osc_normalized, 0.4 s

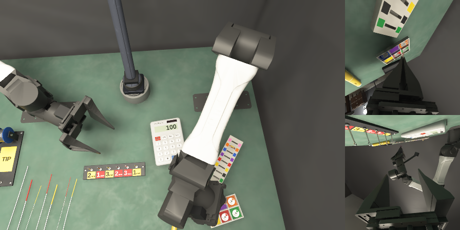R 206 -72 112, 45 88 -18, -89 44 -6, 75. L 380 245 53, 46 48 -75, 13 80 59, 2. Camera 393 120 701, -38 1 -92, 6 100 -2

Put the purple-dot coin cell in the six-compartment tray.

[0.000, 0.000, 0.000, 0.000, 0.000, 0.000, -1.00, 0.072, -0.023, -0.054, 0.089, 0.058, -0.182, 1.00]
